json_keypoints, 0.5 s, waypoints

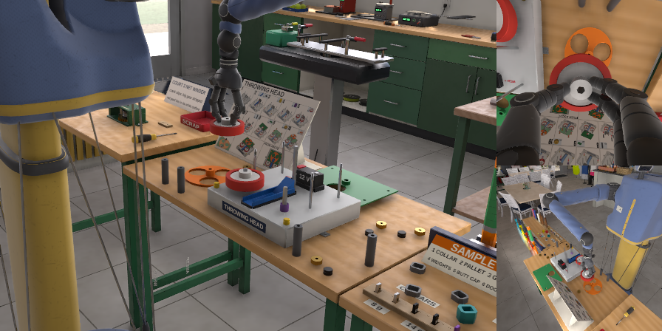R 553 64 978, 0 1 -100, -14 99 1, 29, tips 0 -26 176, 15 26 177, -15 26 178. Base. Camera -515 -1518 1548, 55 75 -36, 81 -58 3
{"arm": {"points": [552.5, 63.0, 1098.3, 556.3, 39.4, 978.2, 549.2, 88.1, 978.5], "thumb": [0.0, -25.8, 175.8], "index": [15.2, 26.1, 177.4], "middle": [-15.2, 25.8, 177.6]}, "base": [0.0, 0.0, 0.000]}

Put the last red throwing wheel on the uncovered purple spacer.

{"arm": {"points": [530.3, -60.2, 1120.0, 532.6, -77.0, 1000.0, 527.1, -43.3, 1000.0], "thumb": [0.0, -2.3, 166.8], "index": [15.2, 7.0, 171.3], "middle": [-15.2, 6.3, 171.0]}}
